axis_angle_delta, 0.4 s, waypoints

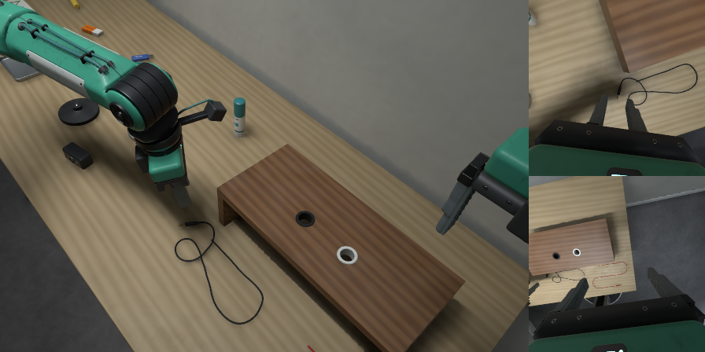R 611 -327 1125, 0 0 -100, 0 -100 0, 110. L 526 107 894, 14 -8 -99, -50 -87 0, 34. Camera 295 -320 1470, 47 47 -75, 74 -67 4

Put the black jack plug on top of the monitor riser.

right position: 0.0 0.0 0.0; rotation: -0.47 -0.86 0.19 0.1
left position: -0.2 -0.6 -4.9; rotation: -0.19 -0.41 -0.89 2.1
